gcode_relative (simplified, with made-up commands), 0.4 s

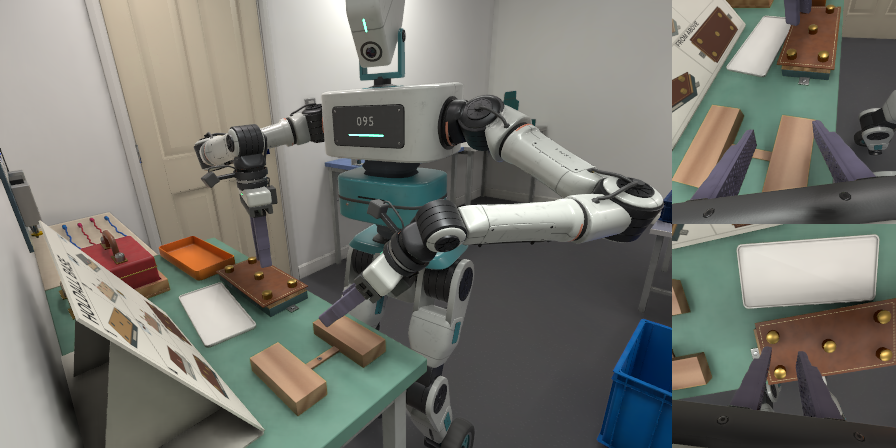R 418 -102 938, 1 1 -100, -47 -88 -1, 34. L 433 126 902, 12 -70 -71, -99 -17 0, 76. Base. Camera 874 517 1281, -71 -62 -34, -63 77 -7

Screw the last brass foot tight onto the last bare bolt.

T1 G91 G1 X-28.0 Y-25.9 Z25.6 A-0.2 B0.1 C42.7 S61.0
